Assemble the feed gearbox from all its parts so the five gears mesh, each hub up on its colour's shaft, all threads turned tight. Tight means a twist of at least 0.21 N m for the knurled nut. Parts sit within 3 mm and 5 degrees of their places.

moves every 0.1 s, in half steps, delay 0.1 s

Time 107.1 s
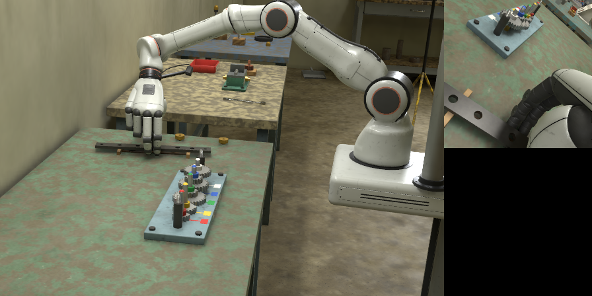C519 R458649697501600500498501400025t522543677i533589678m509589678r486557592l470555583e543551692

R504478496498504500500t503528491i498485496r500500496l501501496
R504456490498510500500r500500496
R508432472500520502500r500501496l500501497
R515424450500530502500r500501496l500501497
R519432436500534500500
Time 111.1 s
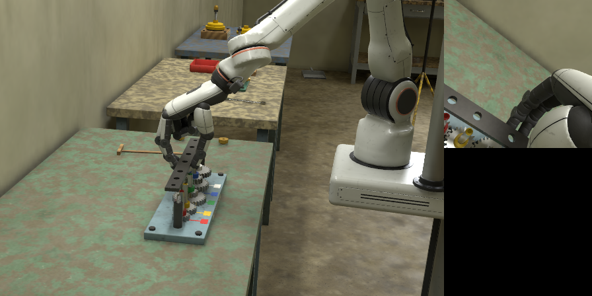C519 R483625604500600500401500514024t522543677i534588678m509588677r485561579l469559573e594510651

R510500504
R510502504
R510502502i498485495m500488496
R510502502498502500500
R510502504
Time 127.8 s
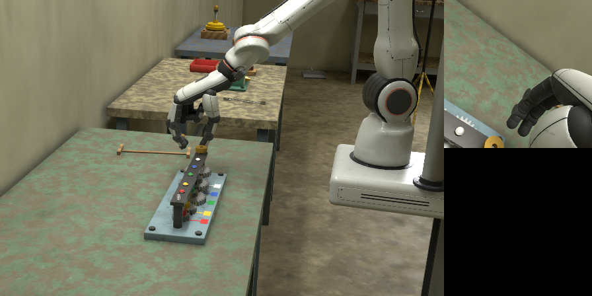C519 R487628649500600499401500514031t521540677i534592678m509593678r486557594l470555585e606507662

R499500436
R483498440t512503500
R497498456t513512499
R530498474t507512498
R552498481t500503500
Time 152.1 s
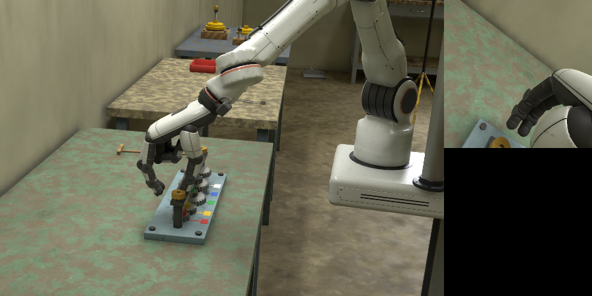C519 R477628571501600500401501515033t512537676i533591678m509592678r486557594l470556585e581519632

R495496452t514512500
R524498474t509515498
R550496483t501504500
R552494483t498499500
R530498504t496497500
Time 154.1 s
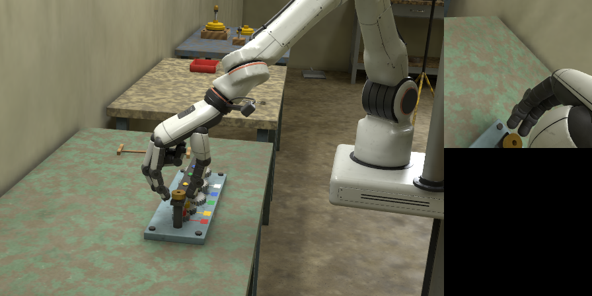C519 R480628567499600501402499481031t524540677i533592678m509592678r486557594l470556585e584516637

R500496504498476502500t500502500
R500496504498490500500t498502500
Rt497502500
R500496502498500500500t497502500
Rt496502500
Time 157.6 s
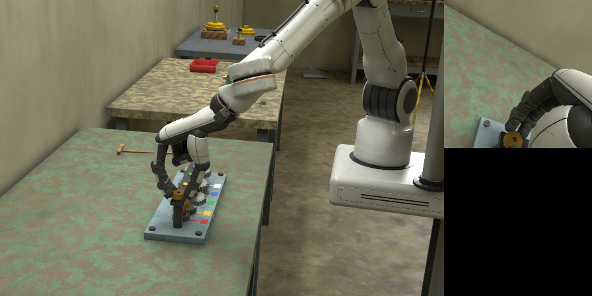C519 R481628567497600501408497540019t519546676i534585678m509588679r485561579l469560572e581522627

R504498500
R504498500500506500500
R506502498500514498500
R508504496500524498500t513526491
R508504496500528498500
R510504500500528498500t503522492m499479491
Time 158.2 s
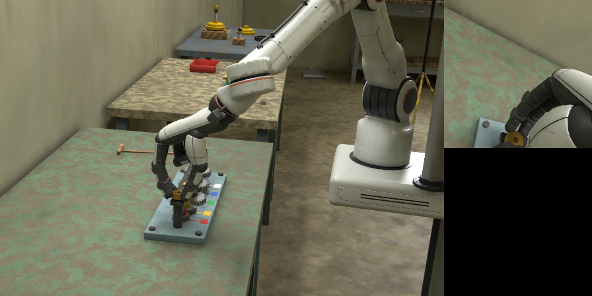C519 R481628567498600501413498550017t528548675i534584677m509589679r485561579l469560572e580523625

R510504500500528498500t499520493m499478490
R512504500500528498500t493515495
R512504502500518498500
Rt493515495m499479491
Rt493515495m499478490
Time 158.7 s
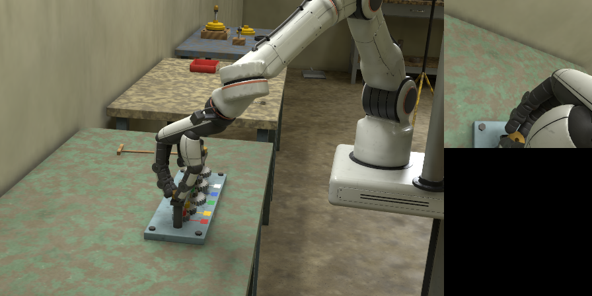C519 R480628566498600501424498565013t531552674i533583677m509590679r485561579l469560572e577528620

hold
Rt494512496i499494498m499482493
Rt498504499i500498499m500494498
R514504502t500499500i500501500m500501500
R514502502i500501500m500501500
R510500504t500497500i499501499m500500499
R508498504500502498500t500497500i499500499m500500499
R508496504t498493501i499505500m500502499r500499502l500499502
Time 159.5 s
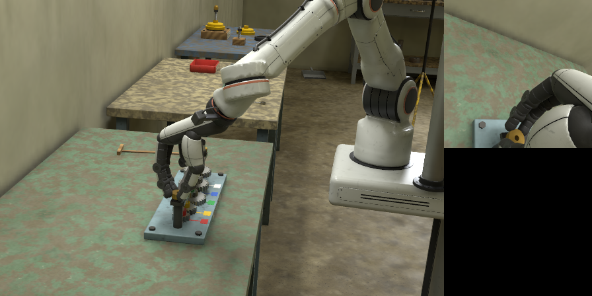C519 R481628566498600501424498565018t531551674i535587678m509595680r485561579l469560572e577528620

Rt495487502i500511500m500506498
R506496504t493487502i499512500m500506498r500497508l501497507
Rt493490501i498510500m500504499r500498505l501498504
Ri499503500m500500499r500498509l501498508
Rt497498500i500499500m500498500r500499507
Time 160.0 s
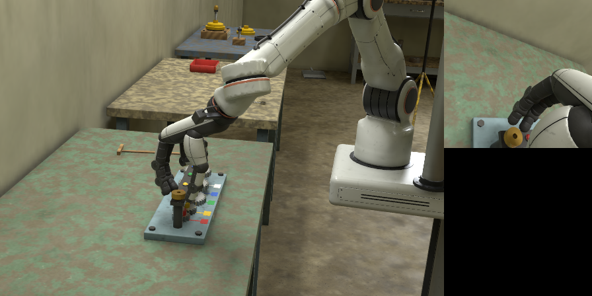C519 R482627566499600501425499566043t524536676i534601678m509601678r486558586l469557578e577528620

Ri501497500r500499507l501499506
R500498504t499499500r500500503
hold
hold
hold
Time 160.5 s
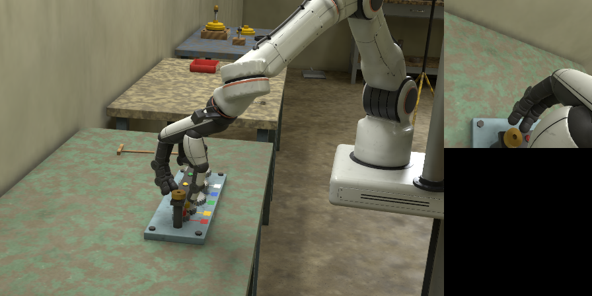C519 R482627566499600501425499566044t522534676i534599678m509599678r486557593l469555584e577528620

R502478508500496500500t500501500m500499500
R504460518500490500500t500505499i499498499m500497499r500500498l501501498
R507448540500482500500t500501500i500499500m500499500r500499500l501500500
R511450564500474500500t500505500i500498500m500498500r500500499l501500499
R513456580500468502500t500507499i500497500m500497499r500500496l500500496
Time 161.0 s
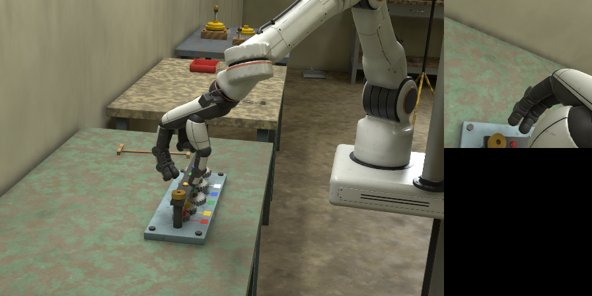C519 R483619572499600501418499558040t522536676i534598677m509597677r486557593l470556583e580523625

R513468584500466502500t500498500i500500501m500501500r500500501l500500501
R511476582500466500500
R511480582500466500500i500502500r500500503l500500503
R511484582500466502500r500500501
R513486582500466502500
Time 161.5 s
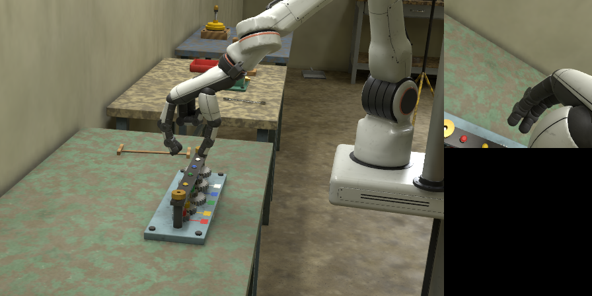C519 R486612595498600500404498528042t522535676i534598678m509598677r486557594l469555584e595510647

R511490580500466500500
R511494578500468500500
R509496574500472502500
R509498566500474502500
R507500558502476500500
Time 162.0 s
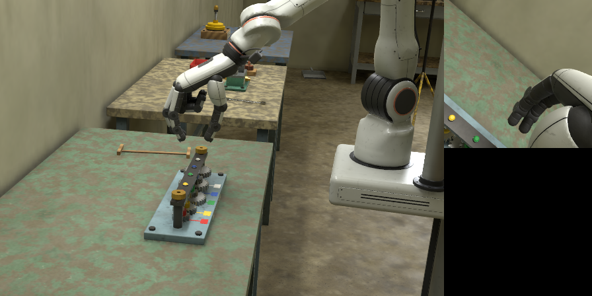C519 R489611615498600499400498497042t522535676i534598678m509598677r486557594l469556584e609507660

R507502552502480500500
R507502548500482500500
R505504544500484500500
R505504542502486500500
R505506540502486500500
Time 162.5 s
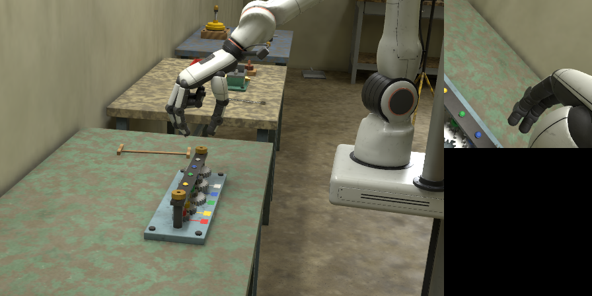C519 R490612628498600499402498479042t522535676i534598678m509598677r486557594l469556584e614506663

R505508542500484500500
R505512542500484500500
R505518542500486500500
R505524540502486500500
R506538530502486500500
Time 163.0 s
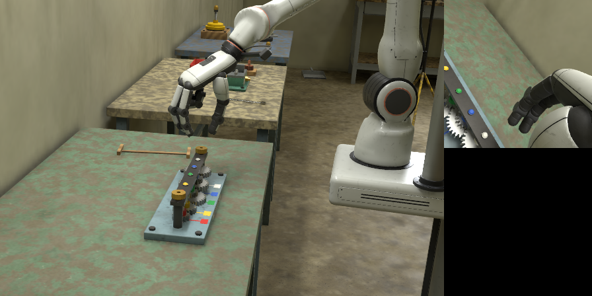C519 R492616639498600499406498465042t522535676i534598678m509598677r486557594l469556584e615506663

R504550518500490500500
R502550512500494500500
R502542506
R502522502
R502506500
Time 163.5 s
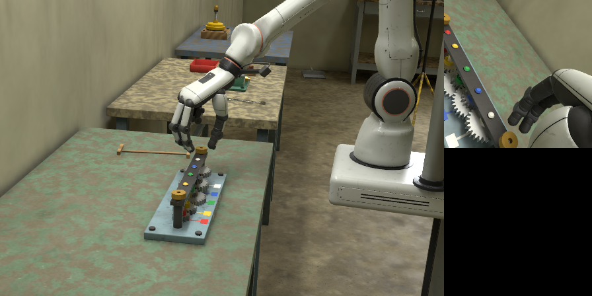C519 R492628642499600499409498458042t522535676i534598678m509598677r486557594l469556584e607507663

hold
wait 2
R504500500t500502500i500498500m500498500
R508502500t500507500i500493500m500493500
R508502500t500511500i500489500m500489500
R506502500t500510500i500489500m500489500
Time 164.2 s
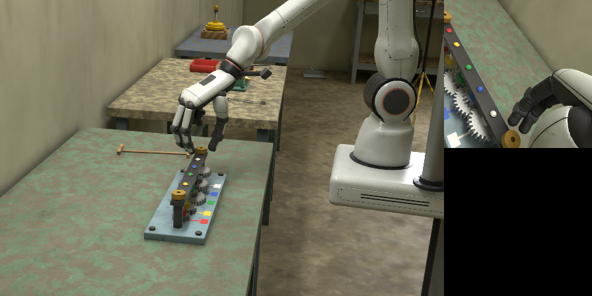C519 R493628642498600499409498458038t522537676i534596678m509596678r486557594l469556584e607507663

R504500500t500509500i500489500m500489500
R504500500500502500500t500501499i500499499m500499499l501500500
R506500502500514500500t501511496i498495497m500495496r500501497l501500498
R506502502500524500500t502522492i497491496m499490494r500500496l501501496
R504500500500526500500t503524492i497487496m499487495r500500496
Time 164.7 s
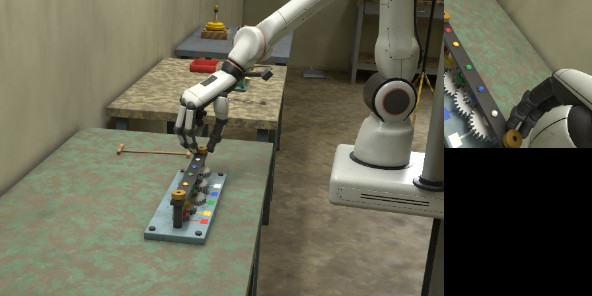C519 R493629642498600499407498463022t521545676i534589678m509589678r486557593l470556584e609507663

R502498500500524500500i498486496m499486495r500500496l501501496
R504498498500522500500r500500496l501501497
R504498498500520500500r500501496l501501497
R504498498500518500500r500501496l500501497
R504498498500520500500
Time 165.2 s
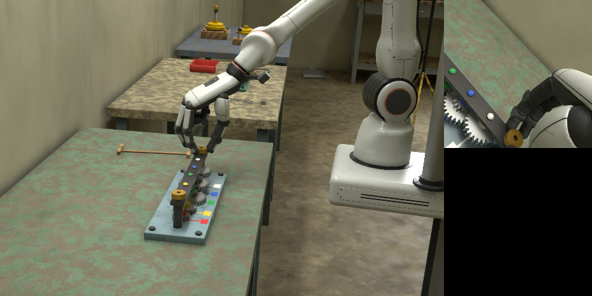C519 R493629642498600500401498484019t520547675i534587678m508588677r486557587l470557578e611507663

R504498498500520498500r500501496l500501497
R504498498500520498500
R504500496500522500500t506523493r499501497l500501497
R506500496500524500500
R506498498500526500500r499502498
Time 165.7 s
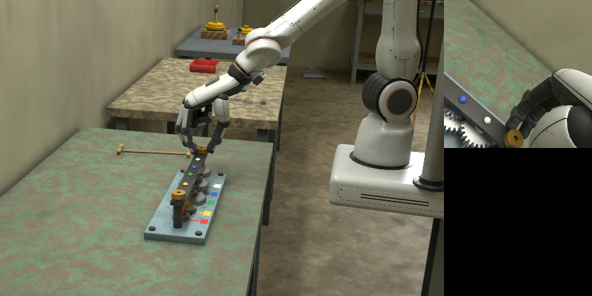C519 R493629642498600500400498502019t519547675i534587678m508588678r486559582l469559574e612507662

R504500498500526498500
R504500496500526498500
R504500496500526500500
R504500496500526500500t508522493m500485494r500501499
R504500496500526500500
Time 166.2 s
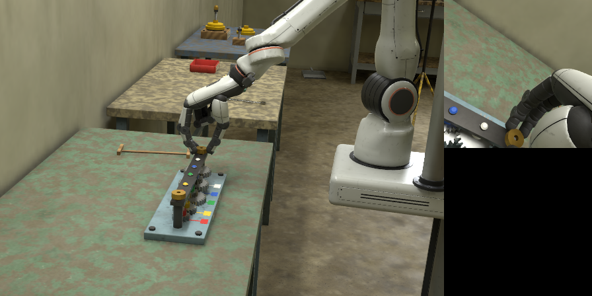C519 R493629641498600500403498526019t518548675i534587678m508589678r485560580l469559573e610507662

R504500498500526498500
R506500498500526498500
R506500498500526498500t505520493i497487496m500483493
R506502498500526498500
R506502500500526498500
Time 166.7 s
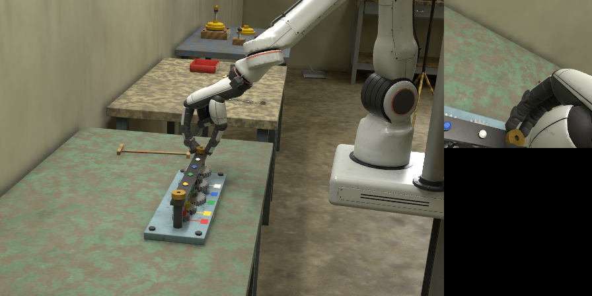C519 R493628641498600501412498548019t521549675i534587678m508591678r486561580l469559572e606507660

R506502498500524500500
hold
R508502500500506498500
Rt508520493m499481492
hold
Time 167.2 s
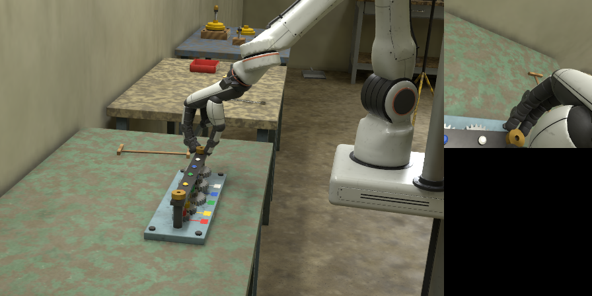C519 R493628641498600502420497560019t520549675i534587678m509591678r486561580l469559572e603507658

Rt505514496i498491497m499486495
R508500500t501504499i499497499m500496499
Rt500499500i500501500m500501500
R508498500t500498500i500501500m500501500
Rt500498500i500501500m500501500
R504496502t500497500i499501499m500501499
R504494502t500493500i499505499m500504499r500499502l500499502
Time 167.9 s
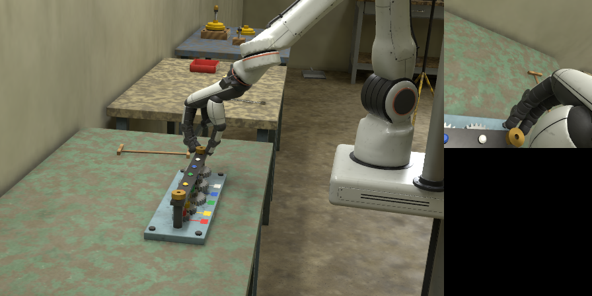C519 R493628640498600502421498561024t520547675i535591678m509595679r486561580l469559572e603507658

Rt501489501i499509499m500507498r500499505l501497504
Rt501490501i499510500m500506499r500498505l501497508
Rt501493501i499506500m500501500r500498510l501499504
Ri500500501l500500503
R500498502500496500500t501504500r500499508l501499506
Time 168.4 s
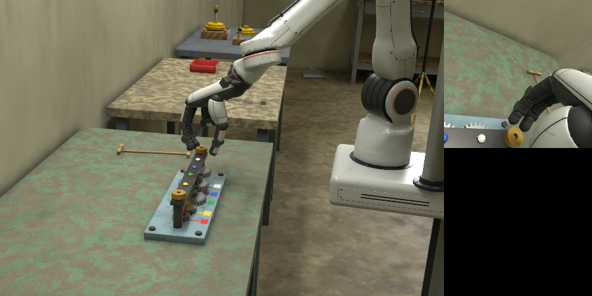C519 R494628641499600502421498561045t521535676i533601678m509602678r486558586l469556579e604507658

R498498504500482500500i500496500m500495500
R496498506498470500500i500494500m500495500
R498498506498464502500m500495500
R500498504500464502500t500505499i500496499m500498499r500500498l500501499
R500496502500464502500t500500501i500498500m500499500r500500499l500501500
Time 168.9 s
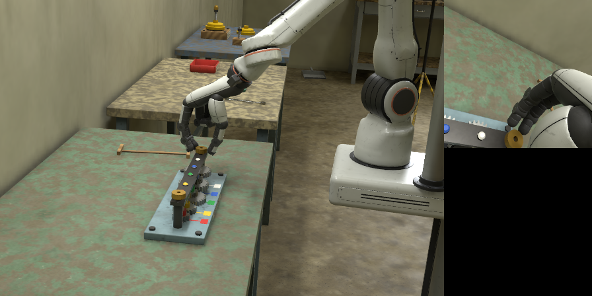C519 R493628641499600501410499544034t522539676i534595678m509595678r486557594l470555585e607507660

R502498502500464500500t500503499i500497499m500497499r500500499l500500499
R502498502500464500500t500508498i499494499m500494498r500500496l501501496
R502498504498464502500t500499500i500501500m500500501r500500501l501500501
R500496504498470502500m500502501
R500496502500474502500t499493502l500500502
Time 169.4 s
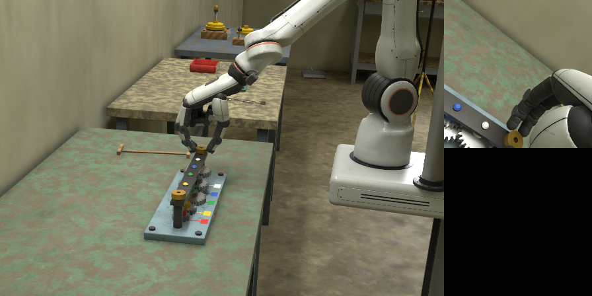C519 R493628641499600501401499511024t522545675i533590677m509591677r486557591l470556582e611507662

R500498502500476500500t500497501l500500501
R500500504500478500500
R500498504500480500500
R502498502498480500500
R500500502498486502500
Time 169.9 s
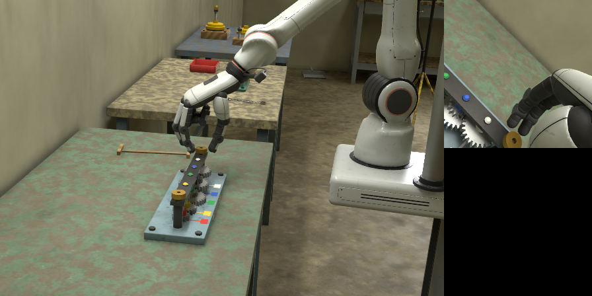C519 R493628641499600501401499488034t521539677i534594678m509594678r486557594l470556585e611507663

R500506500
R502506500
hold
R502498502500500500500
hold
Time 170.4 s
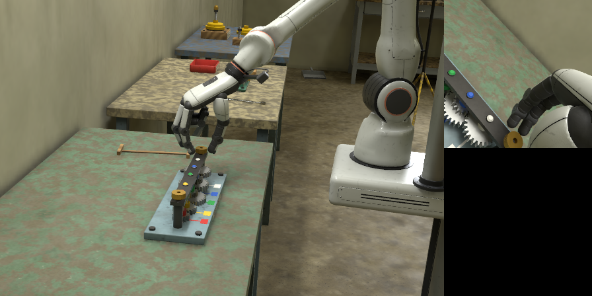C519 R493629641498600500402498482033t521539677i534594678m509594678r486557594l470556585e610507663

Rt500503500m500499500
R502500502t500508500i500494500m500493500
R504500502t500512500i500489500m500488500
R506500504t500504500i500488500m500489500
Rt500505498i500501499m500500498r500500499l500500499
R506502502500506498500t501515494i498498497m499495495r500500496l500500497
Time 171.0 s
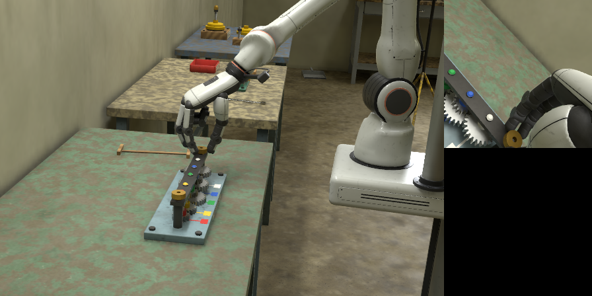C519 R493628642498600500402498482022t522543678i535587679m509588680r486557594l470556585e611507663

R506502502500514498500t502526491i498494496m499491494l501500496
R504500500500518500500t502523492i498491497m499488495r500500496l501501496
R502498500500518500500t502520493i498490497r500500496l501501496
R502498500500520500500t502516495i498492498m500490496r500500496
R502498500500524500500t503515496r500501496l501501497
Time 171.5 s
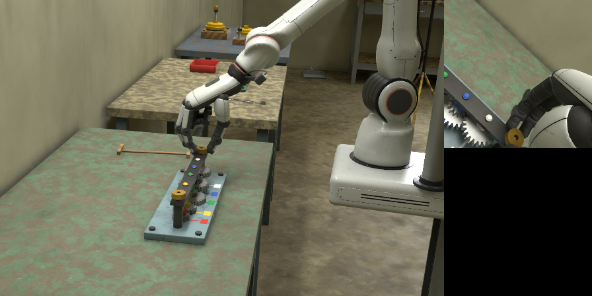C519 R494629642499600500400499496020t520548675i534589677m508589677r486557588l470557579e611507663

R502498500500526500500t504514496r500501496l500501497
R504500500500530498500t505517494i499491497m500488495r500501496l500501497
R504500500500534498500t505520493i498491497m500487495r499501496l500501497
R504498500500532500500t506523492i498489496m499485494r499501496l500501497
R504498500500528500500i498490497r499501497
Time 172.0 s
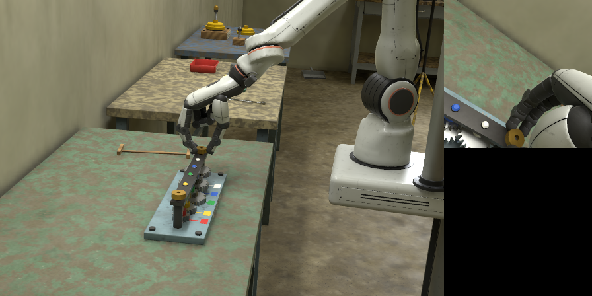C519 R493629641498600500403498522019t518548675i534588677m509591678r486558582l470558575e611507662

R504500502500524498500t508522493m499483493r500502498l500501498
R504500502500522498500t510522493
R502498502500498500500
hold
hold
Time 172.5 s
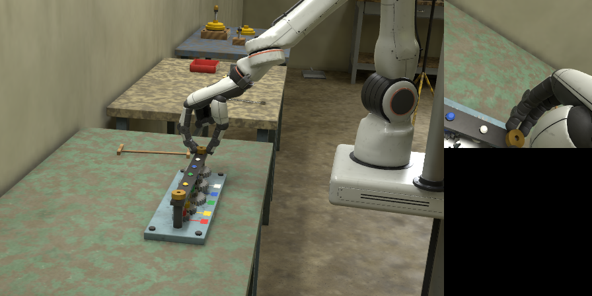C519 R493629641497600501405497531019t517548675i534587677m509591678r486560580l469560572e609507661

hold
Rt511523492r499501499
hold
R504498500500512500500
R504498500500524500500
R504500498500530498500
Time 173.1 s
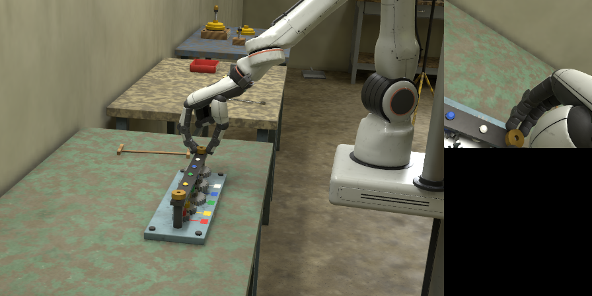C519 R493629641498600500406498534019t518548675i534587677m509591678r485561579l469560572e609507661

R506500500500532498500
R506500500500532498500t503520493m499481492
R506500502500530498500
R508500502500522498500
R510500504t498516494m499479491
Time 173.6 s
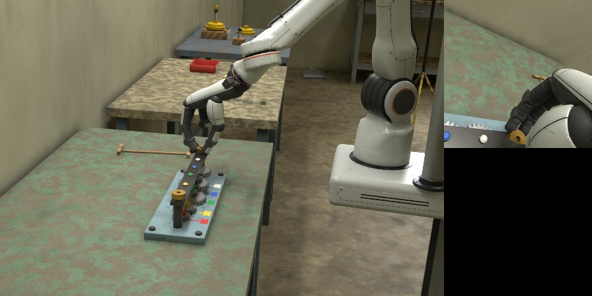C519 R492629640498600501418498558015t528552674i534584676m509593678r485561579l469560572e604507658

hold
Rt497516495i498494498
Rt497513495i498495498m499482492
Rt499506498i499498499m499492497
Rt501500500i501500500m500500501
R510498506t500499500i500501500m500501500
R510496506t500498500i500501500m500501500
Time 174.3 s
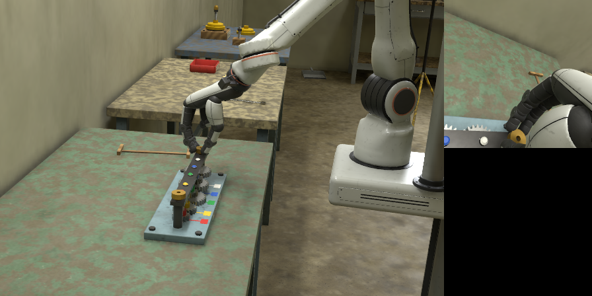C519 R493628640498600501421498561017t528552675i534586677m509594679r485561579l469560572e603507658

R508496504t499497500i499501500m500501499
R506494504t499494500i499503499m500503499r500500501l500500501
Rt497488501i499508500m500507499r500499502l500499502
Rt495487501i499510500m500506499r500497509l501497507
Rt495490502i499510501m500501500r500498506l502495507
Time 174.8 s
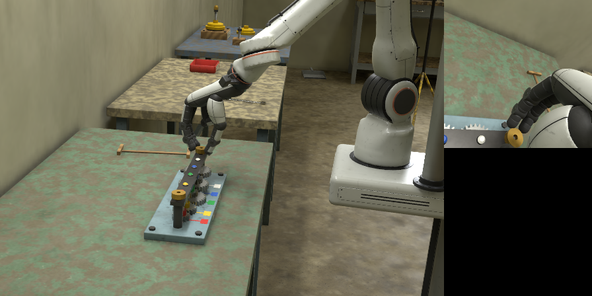C519 R494628641499600501421498561034t526542675i534594677m509600678r485560581l468559573e604507658

Rt496494501i500504501l501498507
Rt498495500i500501500m500499500r501498505l500500504
R500482502t499491500i500505500m500506500l500501504
R500462500500500502500t499486500i500511500m500512500r500498504
R500446500498500512500t500484500i500515500m500516500r500500503
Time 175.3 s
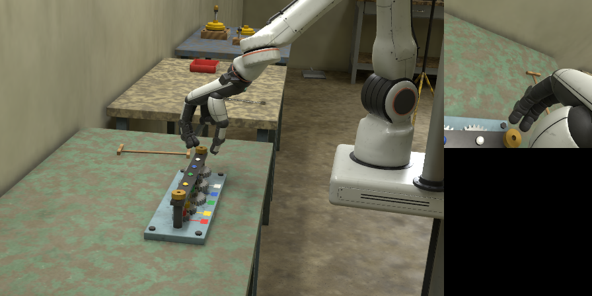C519 R493625641498600501421498561052t522530676i533604678m509603678r486556591l469556583e604507658

R498440502496500524500l501499501
R498444502496500530500t500494500r500501502l501499501
R498454502496500532500
R496462502496502534500
R496468500496502534500
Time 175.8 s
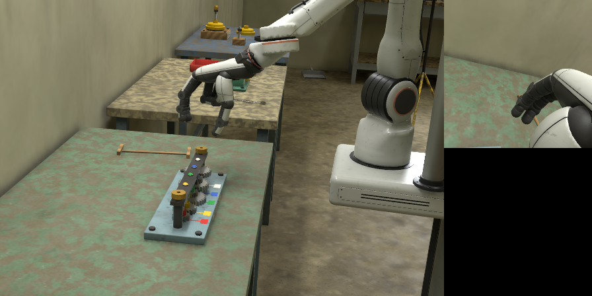C519 R491611641474597498424481562080t521516676i533616678m509617678r486557593l470555584e617506664

R494470500496500534500
R492470502496500534500
R490468502496500534500
R488468500496500534500
R482462498494500532500
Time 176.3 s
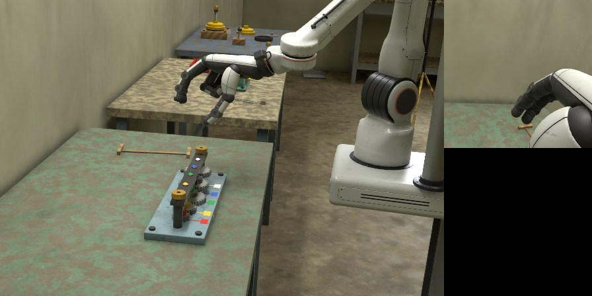C519 R487601640445583494433460563080t521516676i533617678m509617678r486557594l470555584e624507668

R474458498494500530500
R474460500498502522500
R476468500500502514500
R484480500
R494492502
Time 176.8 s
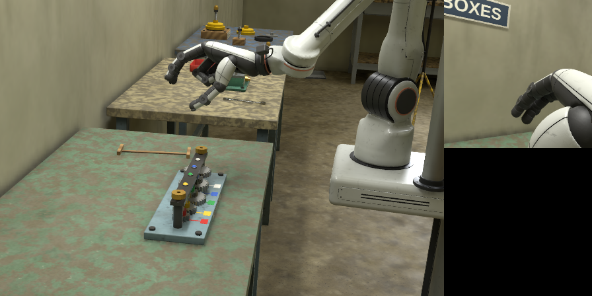C519 R480591639429570492443449564080t521516676i533617678m509617678r486557594l470555584e622507667

hold
hold
hold
hold
hold
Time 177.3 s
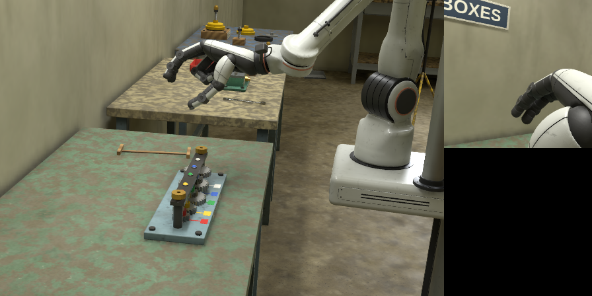C519 R479590639429570492443449564080t521516676i533617678m509617678r486557594l470555584e622507667

hold
hold
hold
hold
hold
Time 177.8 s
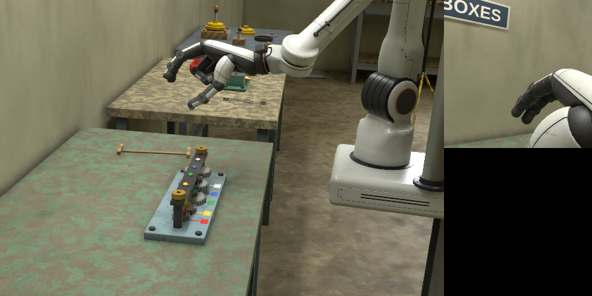C519 R479590639429570492443449564080t521516676i533617678m509617678r486557594l470555584e621507667

done
